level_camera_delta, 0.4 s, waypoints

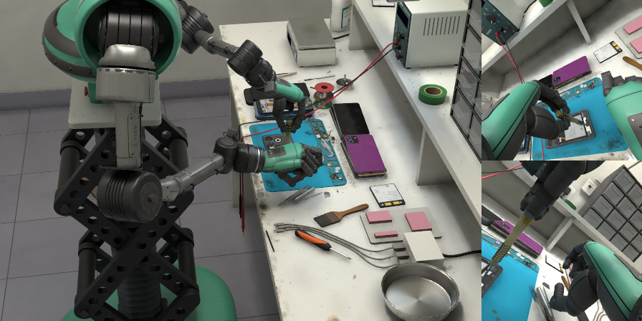R 150 1073 1443, 61 79 8, 78 -62 11, 16, tips 17 25 106, 17 68 107, 6 44 74, -10 41 66, -21 39 60. L 99 999 1538, -2 100 0, -93 -1 -37, 5, tips 15 -38 124, 24 -57 125, 6 -58 124, -10 -43 56, -22 -42 51. Base. Camera 1888, -1 58 81, 100 1 0

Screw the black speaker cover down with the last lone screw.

R500500500t500499501i500500500m500500500r500500500l500500500 L501501498501547501495t501491497i499505498m500505498r500500500l500500500 B500500500
